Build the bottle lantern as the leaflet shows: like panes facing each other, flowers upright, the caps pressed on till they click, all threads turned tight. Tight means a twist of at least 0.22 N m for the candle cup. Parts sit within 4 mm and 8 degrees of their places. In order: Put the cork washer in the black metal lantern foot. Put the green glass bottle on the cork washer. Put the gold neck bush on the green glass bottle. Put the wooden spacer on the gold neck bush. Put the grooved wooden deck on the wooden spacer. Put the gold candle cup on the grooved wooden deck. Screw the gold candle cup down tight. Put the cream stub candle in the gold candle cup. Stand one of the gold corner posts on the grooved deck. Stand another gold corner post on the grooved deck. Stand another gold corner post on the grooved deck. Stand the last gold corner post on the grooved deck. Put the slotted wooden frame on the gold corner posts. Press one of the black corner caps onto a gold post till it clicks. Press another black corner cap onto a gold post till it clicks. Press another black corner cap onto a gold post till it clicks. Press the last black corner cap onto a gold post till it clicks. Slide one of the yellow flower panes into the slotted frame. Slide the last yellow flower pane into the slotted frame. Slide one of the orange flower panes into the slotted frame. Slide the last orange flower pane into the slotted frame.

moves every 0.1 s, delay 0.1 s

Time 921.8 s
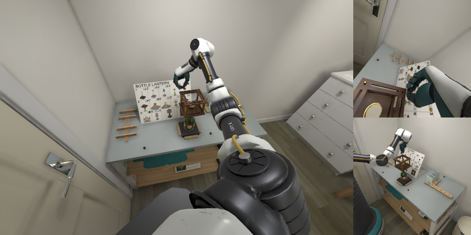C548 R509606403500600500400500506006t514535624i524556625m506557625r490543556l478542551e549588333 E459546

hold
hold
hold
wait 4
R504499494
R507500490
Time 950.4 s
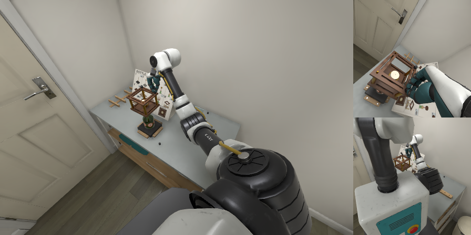C548 R471609398499600501416499554000t515541624i524555626m506552624r490540561l479539556e521603326 E459546

R500513499
R500515499
R500517499
hold
hold
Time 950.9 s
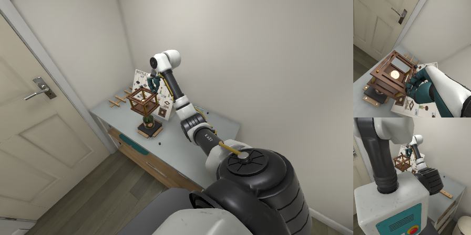C547 R471609399499600502416498554000t515541624i525556626m506551624r490541561l479540555e521604327 E459546

hold
R499507499t501506498l500500501
R499500499t501501499i499500499m501503501r500500501
R499499499t500492500i499506499m501510501r500500502l500500502
R499498498t500485501i500510500m501515501r499501503l500500503
R499493497t500485501i499510500m500515501r499500503l500500502
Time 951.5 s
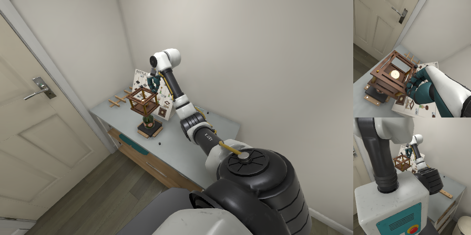C548 R472609398500600500416500554000t515540623i524558625m506553624r490541562l479540556e521603326 E459546

R500486497t500491500m500510501r500500502l500500502
R500481498t500497500m500503500
R500481498r500499501
R500487498l501499501
R500491498i500499500r500499501
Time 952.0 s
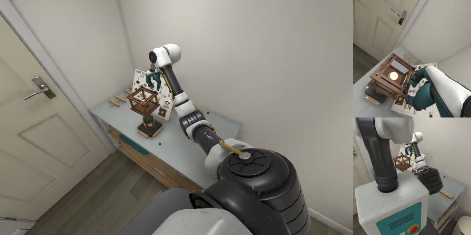C548 R472604398500600500416500554027t515526624i523568625m506568625r490541565l478540559e519600327 E459546

hold
hold
hold
R501496492499495500500
R503494484498490499500
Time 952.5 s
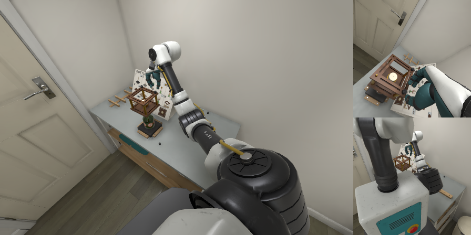C548 R472602398500600500416500554026t515526625i523567625m506568625r490540566l479539560e519600328 E459546

R507498474498485499500
R512505467498482500500
R517515461498480500500
R521523459498480500500
R520534460499480499500
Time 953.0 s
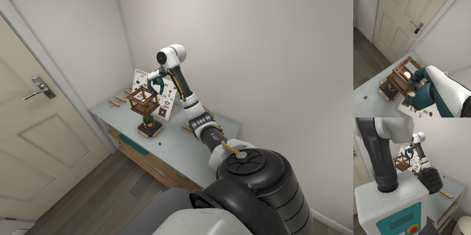C548 R477605384502600498405503530026t515526625i523567625m506568625r490540566l479539560e530603327 E459546

R517541463498481499500
R510547470498483500500
R505552477499485501500
R500555484500488501500
R497556487500490502500
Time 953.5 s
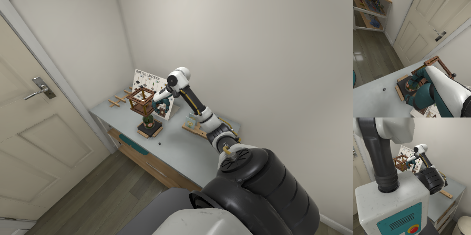C548 R483624371503600497400503504026t515526625i523567625m506568625r490540566l479539560e549611319 E459546

R493555489500492502500
R492556489501492502500
R490555488502493501500
R490554487502494501500
R488554485502494501500
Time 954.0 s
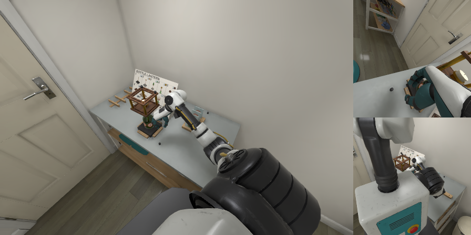C548 R480654365501600498401501488026t515526625i523567625m506568625r490540566l479539560e546621308 E459546

R489553485502494501500
R490546486502495500500
R493537488501496500500
R496522492
R498510496501499500500
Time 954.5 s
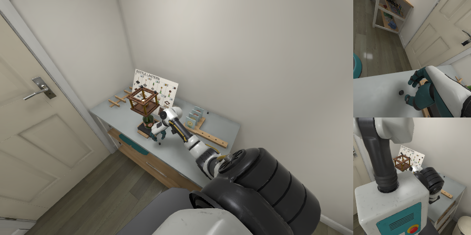C548 R475677359500600500402500480026t515526625i523567625m506568625r490540566l479539560e538629299 E459546

R499501498
hold
R500498499
hold
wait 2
R500508500
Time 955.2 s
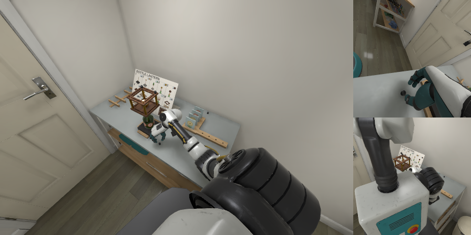C548 R475679359500600501402500479026t515526625i523567625m506568625r490540566l479539560e537629298 E459546

R500517501
R500524500
R500523500500500500500
R500516498
R500508499
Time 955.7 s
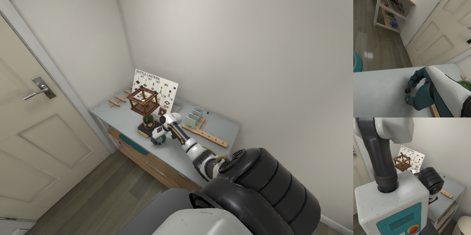C548 R475688359500600500402500479026t515526625i523567625m506568625r490540566l479539560e535630298 E459546

hold
hold
hold
Rt500505500i500496500m500496500
hold
Rt500505500i500495500m500496500
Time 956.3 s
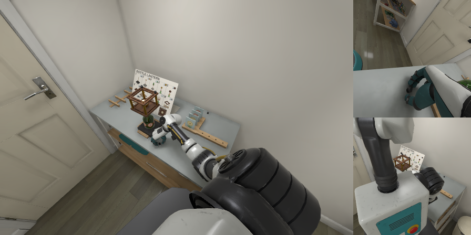C548 R475689360500600500402500479026t515527624i523567625m506568625r490540566l479539560e534630298 E459546

Rt500506499i500495500m500496500
Rt500506499i500495500m500496500
Rt500505500i500495500m500496500
Rt500504500i500495500m500495500
Rt500499500i500499500m500495500
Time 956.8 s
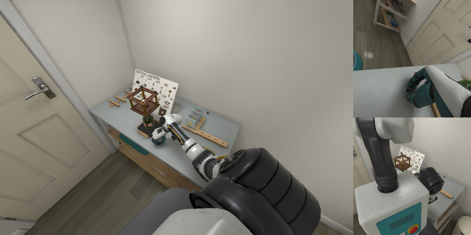C548 R475689359500600500402500479011t515533624i523559626m506560625r490540566l479539560e534630298 E459546

Rm500495500
Rt500502499i500498499m499500500
Rt500508498i500496499m500499499r500501499l500500499
Rt501512497i499494498m500498498r500500497l500500498
Rt501513496i499493498m500496497l501500497
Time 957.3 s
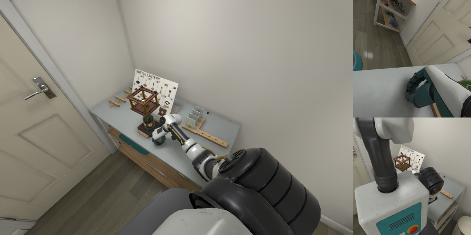C548 R475689359500600500402500479009t515533624i524557625m506557625r490540566l479539559e534630298 E459546

Rm500495498r500500497
R500494499t501511497r500500497l501501497
R500485499i498493498r500500497
R500481499r500500497l500500498
R500485499t502511497r500500497l500500498
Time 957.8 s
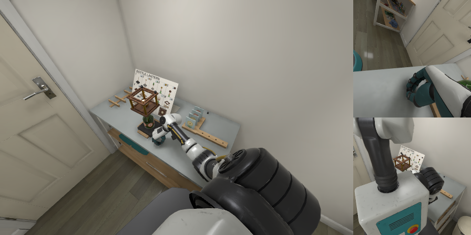C548 R475687359500600500402500479006t515535624i524556626m507557625r490540561l479540555e535630298 E459546

hold
R499496499r500501498l500501498
hold
hold
Rr499501499l500501499
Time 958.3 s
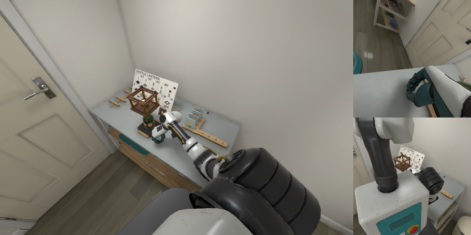C548 R475684359500600500402500479006t515535624i524557626m507556625r490541558l479541552e536629298 E459546

R499496498
R495484495
R489470491501500499500r500501499
R483455487502500499500
R480447485503501499500
R479442486503501499500
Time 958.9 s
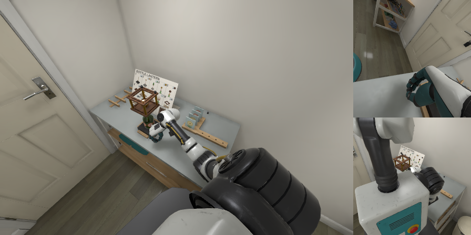C548 R471674357501600501402501479006t515535624i524557626m507556625r490542556l478541551e535630296 E459546

R479440487502501499500
R479440490502502499500
R479440494502502500500
R479441499502503500500
R479441505501503500500
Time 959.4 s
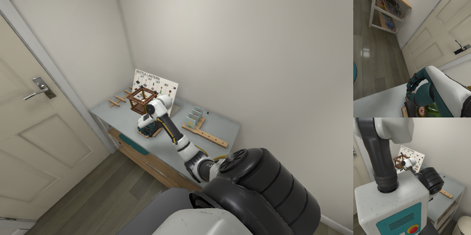C548 R462647352502600506402503482006t515535624i524557626m507556625r490542556l478541551e525629297 E459546

R477443512501504501500
R476445519500505501500
R474450526500505501500
R474453533499506501500
R474459539499506501500t503511497r500501499
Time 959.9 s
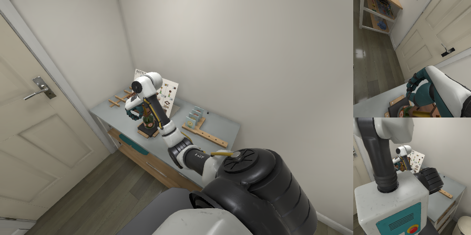C548 R451621359501600507401502489006t515535624i524557626m507556625r490542556l478541551e508618308 E459546

R475463543498506501500
R477471545498506501500
R479478546497506501500
R481488544498506501500
R483496540498506501500
